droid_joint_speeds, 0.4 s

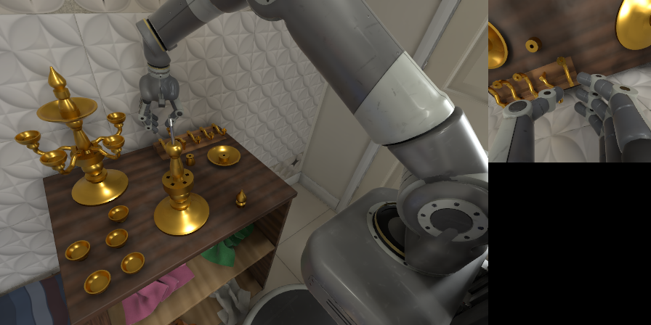R joints -20 48 -10 70 -7 60 -75, 768 175 147, 18 3 -98, 36 93 9, 20, tips 0 -22 176, 30 20 178, 0 20 178, -30 21 178. Torso joints 736. Base. Camera 57 399 571, 59 -50 -63, -59 -80 8

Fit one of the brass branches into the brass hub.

[0.21, 0.16, 0.25, -0.04, 0.04, -0.18, -0.64, 0.87, 0.000, 0.000, 0.000, 0.000, 0.000, 0.000, 0.000, 0.000, 0.000, 0.000, 0.000, 0.000, 0.001, 0.000, 0.000, 0.000]
